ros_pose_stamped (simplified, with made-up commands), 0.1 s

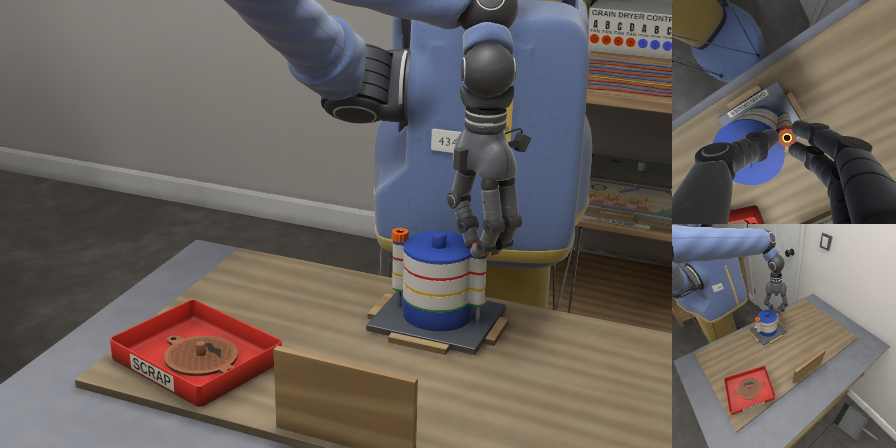R 570 33 170, 1 0 -100, 76 65 0, 14, tips 0 -18 176, 15 19 178, -15 17 178. Base. Camera 2094 104 874, -90 -17 -41, -18 98 -1
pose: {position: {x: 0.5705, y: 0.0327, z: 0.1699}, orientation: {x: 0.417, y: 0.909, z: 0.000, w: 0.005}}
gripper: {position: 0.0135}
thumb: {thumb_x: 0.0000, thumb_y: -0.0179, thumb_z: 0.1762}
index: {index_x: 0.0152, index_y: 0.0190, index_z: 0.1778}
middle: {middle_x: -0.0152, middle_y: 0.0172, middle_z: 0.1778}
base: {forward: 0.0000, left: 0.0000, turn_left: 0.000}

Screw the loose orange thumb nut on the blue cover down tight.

pose: {position: {x: 0.5706, y: 0.0339, z: 0.1709}, orientation: {x: 0.518, y: 0.856, z: 0.004, w: 0.003}}
gripper: {position: 0.0000}
thumb: {thumb_x: 0.0000, thumb_y: -0.0043, thumb_z: 0.1705}
index: {index_x: 0.0152, index_y: 0.0082, index_z: 0.1737}
middle: {middle_x: -0.0152, middle_y: 0.0075, middle_z: 0.1737}
base: {forward: 0.0001, left: 0.0000, turn_left: 0.000}
